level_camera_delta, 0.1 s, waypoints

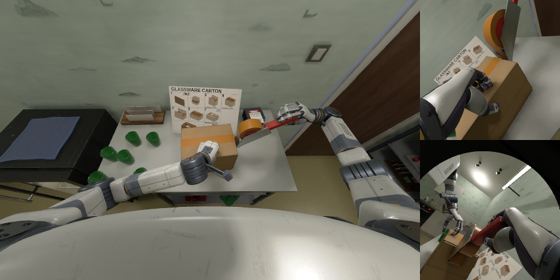R 303 464 391, -89 45 -7, -45 -89 -4, 16, tips 16 32 123, 22 63 125, 4 64 125, -12 54 120, -28 61 109. L 15 574 280, 7 98 18, -34 19 -92, 42, tips 15 -18 125, 21 -75 125, 4 -76 125, -12 -76 122, -27 -78 109. Base. Head 0 57. Camera 776, 0 84 54, 100 0 0

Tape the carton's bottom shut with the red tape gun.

R512481502501500484484t509538481i498481492m500486492r500500500l500501500 L499506499498500501501t500500500i500500500m501500502r500500500l500500500 B500500500 E504499
